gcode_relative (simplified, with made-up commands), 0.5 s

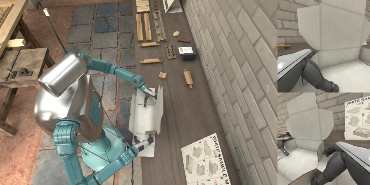R 419 -148 879, 0 77 -64, 100 0 0, 85, tips 14 -3 124, 21 96 126, 4 97 125. L 501 99 857, -2 -73 -68, -98 14 -12, 87, tips 21 4 124, 21 -97 125, 4 -97 125. Base. Camera 443 -566 2058, -2 55 -83, 100 -5 -6

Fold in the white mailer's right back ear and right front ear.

T1 G91 G1 X7.4 Y33.0 Z0.7 A0.0 B-0.2 C4.5 S84.1
T1 M100 (thumb) 0.3 1.0 -0.2
T2 G91 G1 X0.0 Y0.0 Z0.0 A0.0 B0.0 C0.0 S71.7
